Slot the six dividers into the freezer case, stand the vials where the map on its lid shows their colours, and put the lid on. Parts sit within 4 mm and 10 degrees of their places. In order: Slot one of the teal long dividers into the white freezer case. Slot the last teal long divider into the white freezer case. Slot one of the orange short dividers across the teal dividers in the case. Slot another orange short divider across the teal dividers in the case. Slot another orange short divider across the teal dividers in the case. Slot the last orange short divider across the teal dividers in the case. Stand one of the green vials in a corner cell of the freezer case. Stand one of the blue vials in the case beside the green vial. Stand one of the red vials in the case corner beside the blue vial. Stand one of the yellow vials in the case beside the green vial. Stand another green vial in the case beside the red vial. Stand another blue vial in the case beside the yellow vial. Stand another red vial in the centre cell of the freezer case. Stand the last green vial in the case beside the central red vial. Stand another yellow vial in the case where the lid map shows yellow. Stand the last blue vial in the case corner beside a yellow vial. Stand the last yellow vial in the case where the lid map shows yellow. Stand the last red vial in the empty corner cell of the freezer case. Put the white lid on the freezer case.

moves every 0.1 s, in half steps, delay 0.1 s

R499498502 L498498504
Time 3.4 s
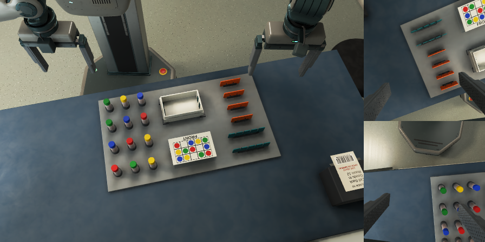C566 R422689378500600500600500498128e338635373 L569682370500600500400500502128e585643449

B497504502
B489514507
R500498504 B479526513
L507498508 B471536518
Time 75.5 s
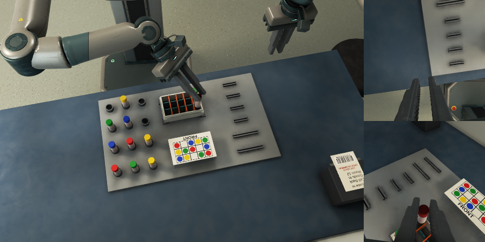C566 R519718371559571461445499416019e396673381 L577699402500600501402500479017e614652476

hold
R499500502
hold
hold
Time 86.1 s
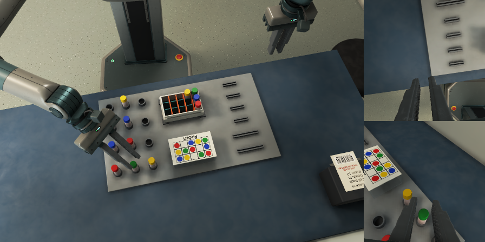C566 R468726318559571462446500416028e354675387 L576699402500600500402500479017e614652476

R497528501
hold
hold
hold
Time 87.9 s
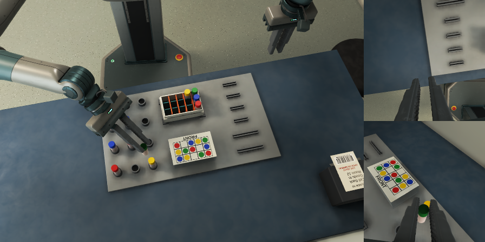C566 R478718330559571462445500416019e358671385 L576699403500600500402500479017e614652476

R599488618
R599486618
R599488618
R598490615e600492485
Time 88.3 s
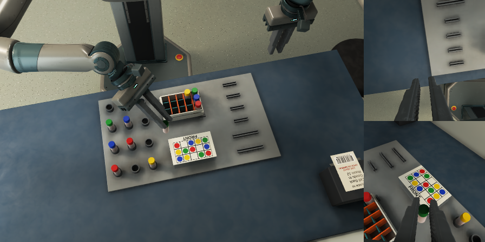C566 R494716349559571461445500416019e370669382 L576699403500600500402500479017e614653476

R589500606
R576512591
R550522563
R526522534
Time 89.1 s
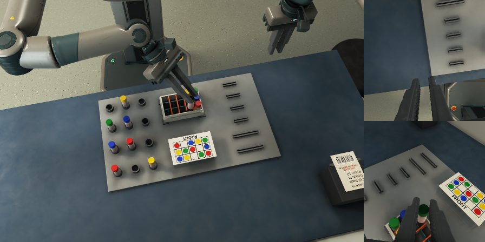C566 R512719370559571462446500416019e389671380 L576699402500600501402500479017e614652476

hold
hold
R496502503
R496508503
R496528503
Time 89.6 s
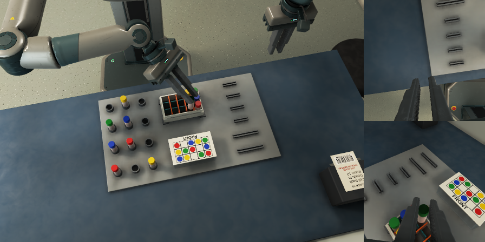C566 R513719370559571462446500416019e389671380 L576699403500600500402500479017e614652476

R497548501
R497556501
R497550501e504536502
R499532502e502520501
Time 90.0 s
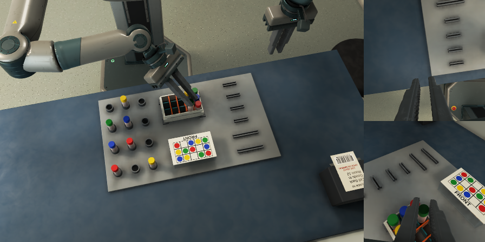C566 R512726370559571462446500416019e389676380 L576699403500600500402500479017e614652476

hold
R498504504
hold
hold
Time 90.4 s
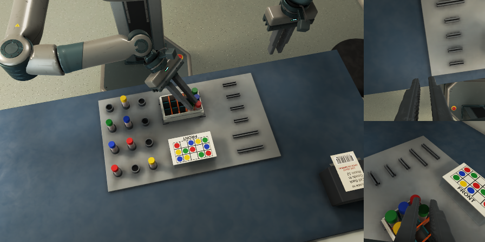C566 R513730370559571462446500416019e389678381 L576699403500600500402500479017e614652476

hold
hold
R499498502498500499510
R499498502498500499509
hold
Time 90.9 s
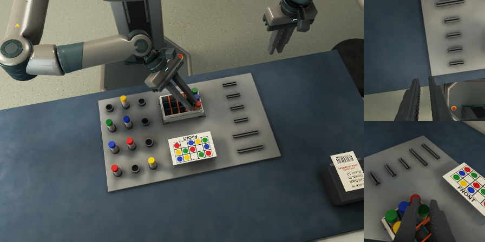C566 R512730370559571462446500416029e389679381 L576699403500600500402500479017e614652476

hold
R496492503
R493460501
R485426499
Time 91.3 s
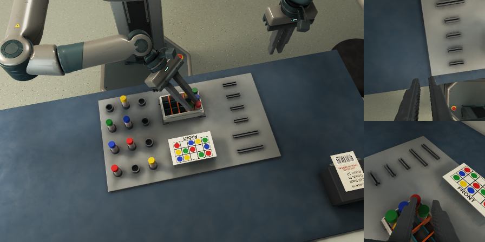C566 R512730370559571461446500416028e389679381 L576699402500600500402500479017e614652476

R453412491e455438501 Le499498497
R419420484e420440506
R384452474e383464513
R365482472e364490522
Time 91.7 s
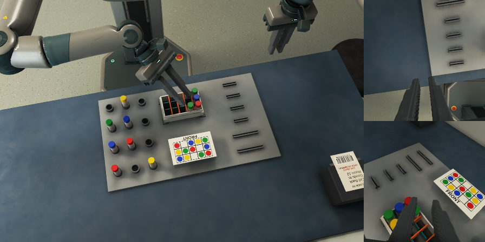C566 R505717368559570461446499416028e383671381 L577699403499600500402500479017e614652476

R355502469e357500532
R351514469
R351516469
R353518468e358510557
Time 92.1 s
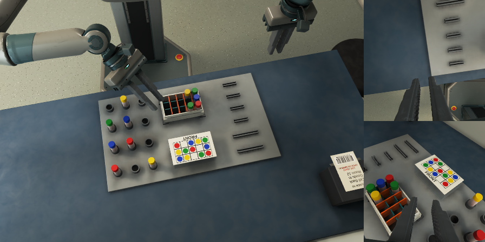C566 R482718363560570461446500416028e360669385 L576699402500600500402500479017e614653476

R369532473
R389546478
R426550487
R461542493
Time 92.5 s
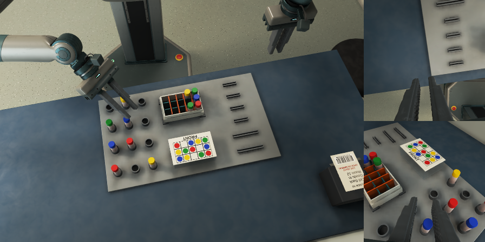C566 R462723358560570461446500416028e339672393 L576699403500600500402500479017e614652476

R486538498
R496536500
R497528501
hold
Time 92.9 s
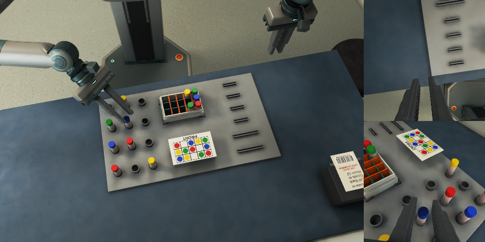C566 R459729357560570461446500416028e335677396 L577699403500600500402500479017e614653476

hold
hold
hold
R498498504500500500472
hold
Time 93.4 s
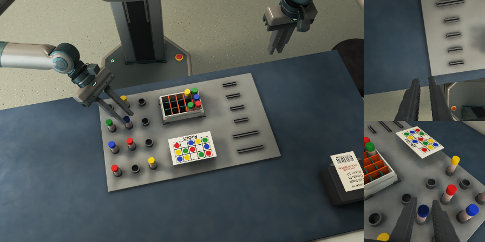C566 R459731357559570461446500416028e335679396 L576699403500600500402500479017e614652476

hold
hold
R499492502
R499464502e506470496
R506434505e508448493
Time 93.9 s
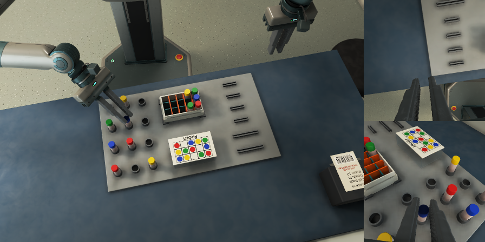C566 R459731357559571461446500416019e335679396 L576699403500600500402500479017e614652476

R529414518
R557416534
R586440547
R606466557e608482449
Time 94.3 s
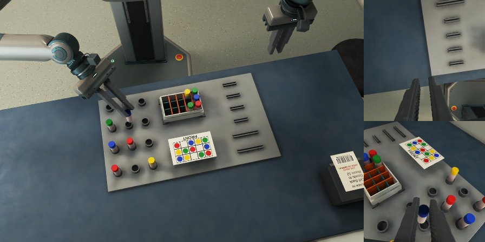C566 R463720359559571461446500416019e338671394 L576699403500600500402500479017e614653476

R616486564e620496448
R619494567e629498453
R620498568e635502458
R619498567
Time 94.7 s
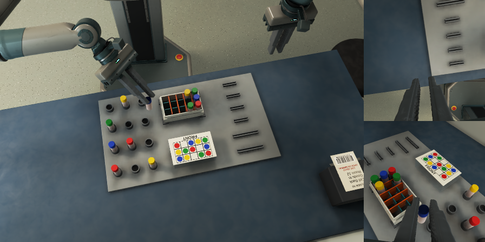C566 R480716369559571461446500416019e356668386 L576699402500600501402500479017e614652476

R611500564
R599506558
R567512541
R535516523
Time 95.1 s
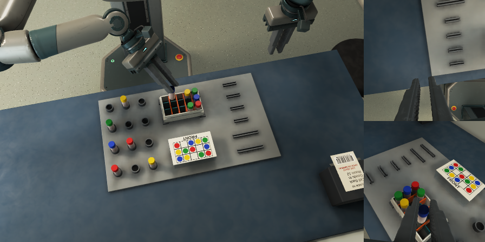C566 R499717379559571461446500416019e377669381 L577699402500600500402500479017e614652476

R511514510
hold
hold
R499498502
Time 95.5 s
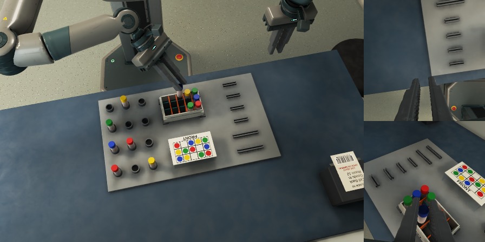C566 R503719381559571461446500416019e383672381 L576699402500600500402500479017e614652476

hold
hold
R497502501
R497510501501500498500e496506500
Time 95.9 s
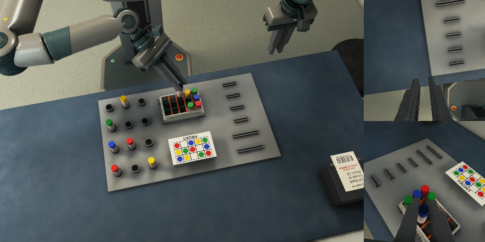C566 R504719381559571461446500416019e383672381 L576699403500600500402500479017e614652476

R497530501
R497548501
R497556501
R499550502
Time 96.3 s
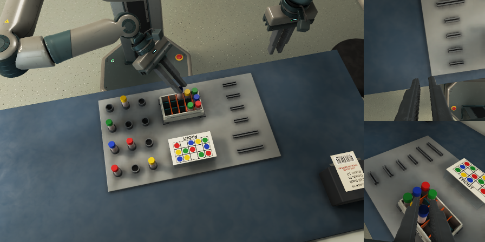C566 R503724381560570462446500416019e383675381 L576699403500600500402500479017e614652476

R498532504
R498516504
hold
hold
